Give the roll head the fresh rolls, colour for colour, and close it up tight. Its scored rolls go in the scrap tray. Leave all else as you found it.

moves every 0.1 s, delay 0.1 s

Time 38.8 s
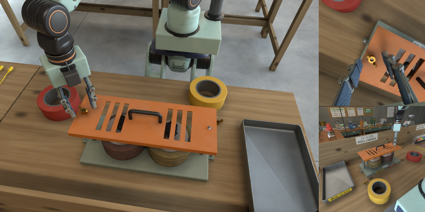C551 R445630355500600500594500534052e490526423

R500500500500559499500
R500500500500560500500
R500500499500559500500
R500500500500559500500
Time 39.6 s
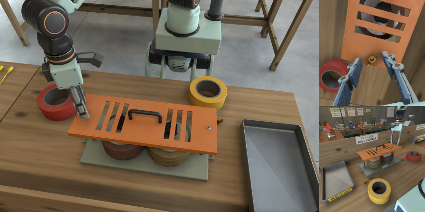C551 R445630354500600500512500401052e499527415

R500500500500559500500
R500501500500559500500
R500501500500560500500
R500500501500560499500
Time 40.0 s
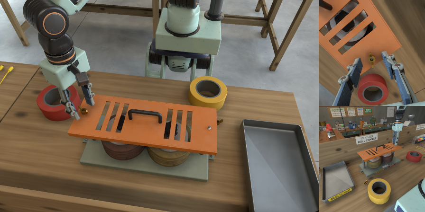C551 R445630354500600500430500428052e504528411

R500500500500560499500e508502493
R500500500500560500500
R500500500500559500500
R500500500500559500500
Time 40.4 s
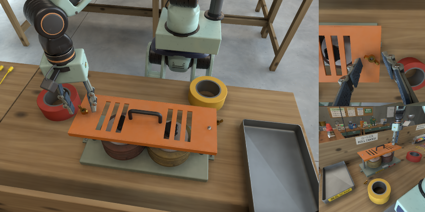C551 R445630354500600500400500510052e508529408

R500500500500556500500
R500501500500535500500
R500500500500512500475
hold
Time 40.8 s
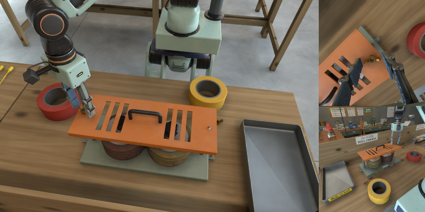C551 R445630354500600500420500560050e511531405

R500500500
hold
hold
hold
